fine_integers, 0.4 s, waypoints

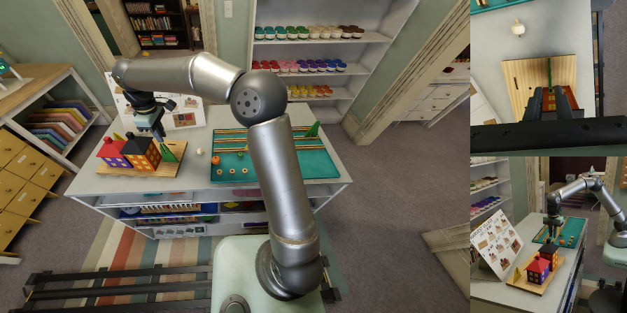R 440 412 176, 1 1 -100, -100 9 0, 18. Base. Head -2 51. Camera 8 148 589, 62 -2 -78, -3 -100 0
44049,41188,17567,-21155,23121,11,1763,0,0,0,-312,8984

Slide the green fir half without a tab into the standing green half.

47286,25543,18970,-21482,22886,14,2551,1,1,0,-320,8982
